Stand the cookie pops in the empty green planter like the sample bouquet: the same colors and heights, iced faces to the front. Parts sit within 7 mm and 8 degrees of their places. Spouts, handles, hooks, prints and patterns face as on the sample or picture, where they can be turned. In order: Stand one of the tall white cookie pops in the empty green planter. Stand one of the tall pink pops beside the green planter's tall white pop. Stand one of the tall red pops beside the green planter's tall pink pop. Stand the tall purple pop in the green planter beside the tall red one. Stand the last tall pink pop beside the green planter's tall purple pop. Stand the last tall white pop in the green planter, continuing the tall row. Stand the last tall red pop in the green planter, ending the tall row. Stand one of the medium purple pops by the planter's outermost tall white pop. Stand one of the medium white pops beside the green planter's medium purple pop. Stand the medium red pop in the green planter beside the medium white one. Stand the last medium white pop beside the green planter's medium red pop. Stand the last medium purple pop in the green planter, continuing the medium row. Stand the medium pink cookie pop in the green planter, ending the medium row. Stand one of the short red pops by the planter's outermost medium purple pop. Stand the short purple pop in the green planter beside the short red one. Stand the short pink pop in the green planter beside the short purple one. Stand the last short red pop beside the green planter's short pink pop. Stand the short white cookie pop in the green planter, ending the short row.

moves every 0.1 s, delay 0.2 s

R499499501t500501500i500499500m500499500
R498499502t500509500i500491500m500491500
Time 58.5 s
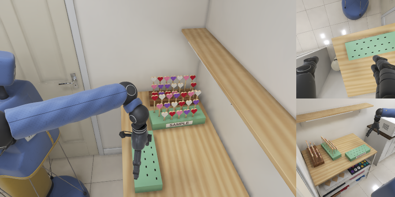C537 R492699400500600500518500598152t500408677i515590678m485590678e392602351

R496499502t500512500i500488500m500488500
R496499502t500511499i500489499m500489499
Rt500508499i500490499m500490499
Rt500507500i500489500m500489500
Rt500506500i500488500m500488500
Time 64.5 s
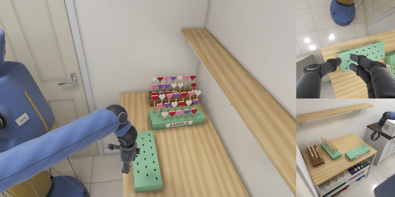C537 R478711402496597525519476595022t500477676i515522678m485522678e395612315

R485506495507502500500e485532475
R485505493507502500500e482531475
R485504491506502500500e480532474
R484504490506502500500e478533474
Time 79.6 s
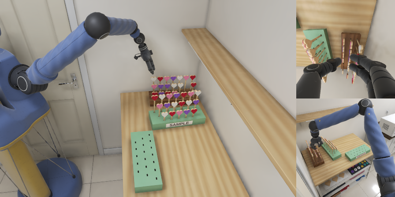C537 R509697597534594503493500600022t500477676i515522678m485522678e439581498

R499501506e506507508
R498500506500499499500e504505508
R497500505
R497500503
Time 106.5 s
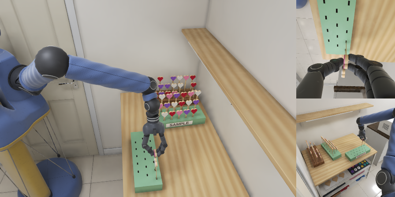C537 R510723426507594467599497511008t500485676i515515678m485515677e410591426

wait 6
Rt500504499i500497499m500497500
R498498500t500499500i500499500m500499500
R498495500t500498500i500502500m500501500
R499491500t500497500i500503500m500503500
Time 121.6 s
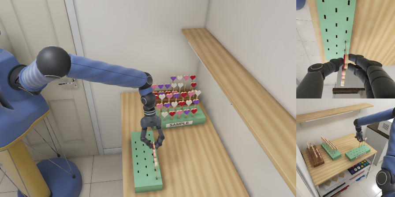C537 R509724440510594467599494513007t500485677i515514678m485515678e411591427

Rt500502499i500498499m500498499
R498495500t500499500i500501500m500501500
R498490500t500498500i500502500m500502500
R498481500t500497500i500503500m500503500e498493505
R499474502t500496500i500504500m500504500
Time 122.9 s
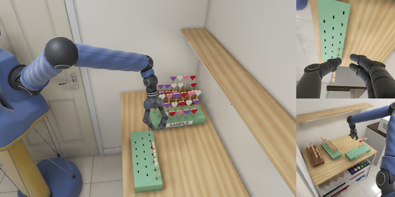C537 R514711465514594468597494524022t500477677i515521678m485522678e416586436

R510494552500489500500
R510494551500488500500
R510494551500487500500
R510495552500486500500e519504528
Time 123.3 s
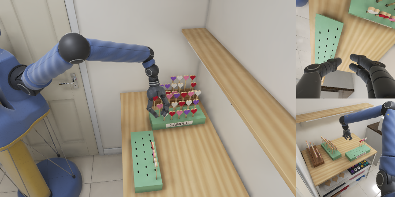C537 R519708489518593469592495539022t500477677i515521678m485522678e425586448

R510495552500485500500e518502530
R509495552500484500500e516502529
R510496551500483500500e515503528
R511497551500482500500e515504529
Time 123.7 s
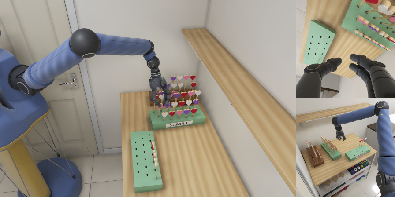C537 R524707509523593472583496555022t500477677i515521678m485522678e432586460

R511497551500482500500e514503529
R510498551500481500500e512503530
R511498551501481500500e511503530
R511498551501482500500
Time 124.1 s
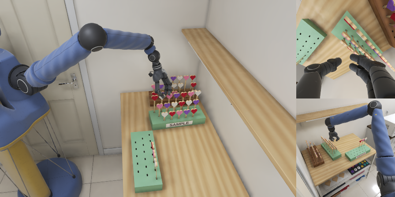C537 R530706536529593478563498578022t500477677i515521678m485522678e438586474

R512499551500482500500
R512500550500482500500
R513501550500483500500
R513501550501484500500e509506538
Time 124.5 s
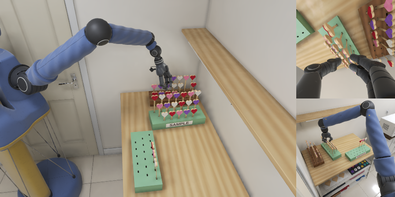C537 R535707556533593485543499590022t500477677i515521678m485522678e441585489

R513501551501485500500
R512501550501486500500
R513503550500488500500
R514504549500489500500
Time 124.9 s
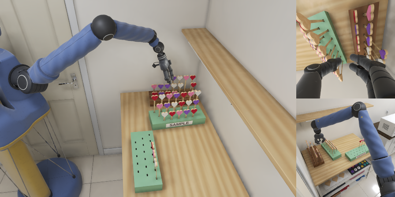C537 R542709582534594494517501599022t500477677i515521678m485522678e444586507

R514505547501490499500
R513506543501491499500e509522536
R511506537501493499500e511525530
R509506531501495500500e510524527
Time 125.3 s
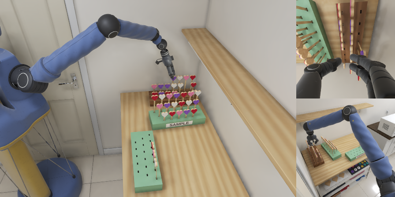C537 R549712604534594498501501600022t500477677i515521678m485522678e446591526

R507506524501496500500
R504505518501497499500
R501504511
R500503505
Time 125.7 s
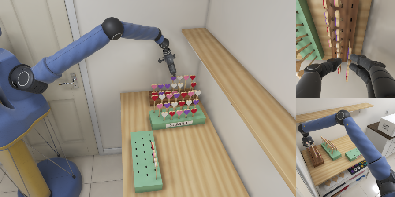C537 R553716617534594501494501600022t500477677i515521678m485522678e449599537

R499502501500499500500
R499499500
hold
hold
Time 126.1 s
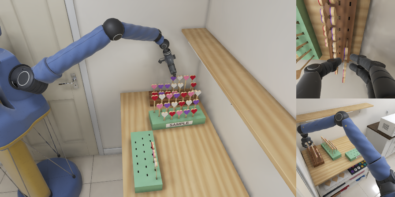C537 R554718619534594502492501600022t500477677i515521678m485522678e450601541

hold
hold
R498497498
hold
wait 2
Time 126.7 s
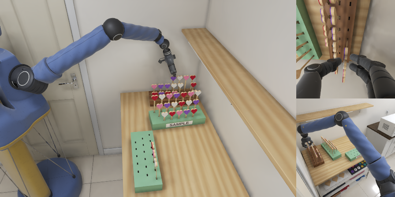C537 R554717619534594502492501600022t500477677i515521678m485522678e450600540

R497503499
R495509499501500499500
R496514499
R498515499t500505500i500495500m500495500
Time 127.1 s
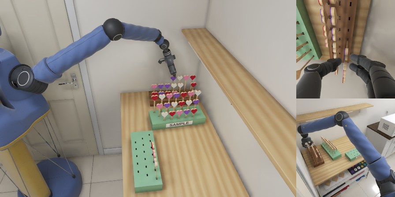C537 R553719619534594502492501600022t500477677i515521678m485522678e450601540

R498512500t500506500i500494500
R498506500t500506500i500494500m500495500
R498501501t500506500i500494500m500494500
R498498502t500506500i500494500m500494500
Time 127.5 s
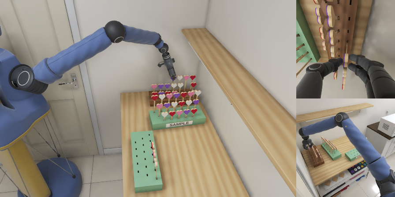C537 R553726619535594502492500600013t500482677i515517679m485518678e451604539

Rt500502499i500498499m500499499
Rt500505497i500496498m500497498
Rt500508496i500494497m500495497
R499498500t500509496i500493497m500493497
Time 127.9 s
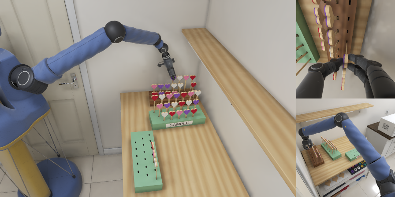C537 R553726620535594502492500600009t500484677i515515679m485516679e452604540

R498497500i500493497
R498493500i500493497
R498489499t500509497
R498484499
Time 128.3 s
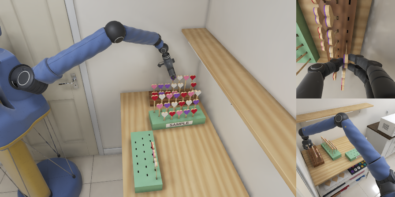C537 R553726620535594502492500600007t500485676i515514678m485515678e452604540

R498479499
R498472500
R498466500500501500500
R498458500500504500500
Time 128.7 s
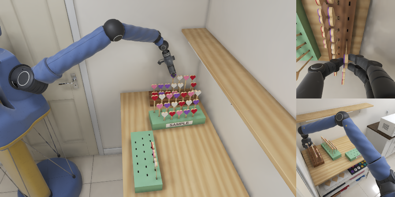C537 R553720620535594503492500600007t500485677i515514678m485515678e450601539

R497452498500507500500e495494507
R495448495499509500500e496496505
R494447491499510500500e497497503
R492448485500512500500e495493500
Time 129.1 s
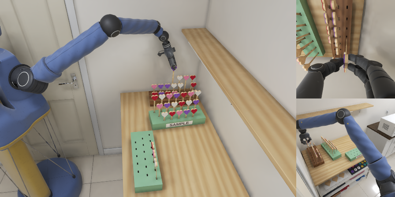C537 R552700619535594501500500600007t500485677i515514678m485515678e447595539

R489453477500513500500
R486458468500514500500
R484466461499515500500e491484486
R484475454499516500500e492486481
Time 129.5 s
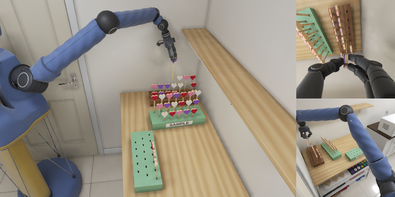C537 R549679611535594495517499599007t500485677i515514678m485515678e444589534

R484481452499517500500
R485487449499518500500e494490478
R486491448500518500500e492488479
R486494448500518500500e492489480
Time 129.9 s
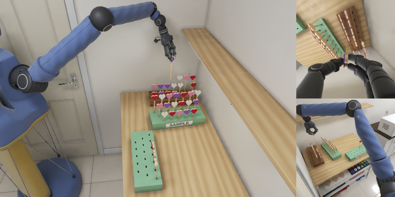C537 R542669592533594487540498592007t500485677i515514678m485515678e440581522

R486496447499518500500e490488484
R487497447499519500500e490489484
R487498447500518500500e490490485
R487501446500518501500e491492484
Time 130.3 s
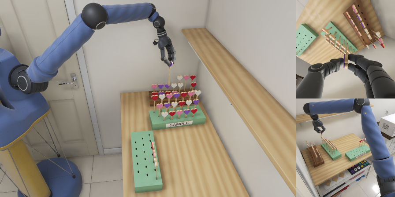C537 R537667569529593479563497578007t500485677i515514678m485515678e434574510

R488502446500517500500e495496481
R488503448499516500500e493494483
R487506448499516500500e494497482
R486509450500515500500e497502477
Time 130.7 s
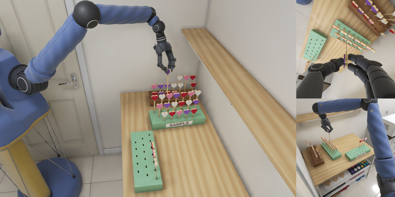C537 R533668548524594474579497561007t500485677i515514678m485515678e429569499

R486513450500513500500e495499480
R486516451500512500500e496500480
R485518452500512500500e500507474
R485520453500510500500
